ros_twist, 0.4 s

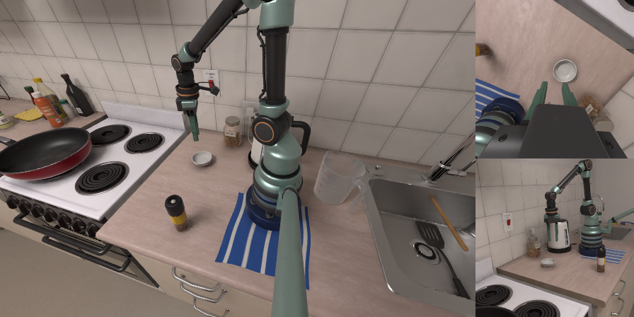R 307 -105 165, -1 0 -100, 38 -92 -1, 30. Camera 5 379 516, 22 -73 -64, -96 -29 0

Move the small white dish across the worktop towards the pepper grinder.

twist: {linear: {x: 0.003, y: 0.004, z: -0.176}, angular: {x: 0.00, y: 0.00, z: 0.00}}
gripper: {position: 0.030}
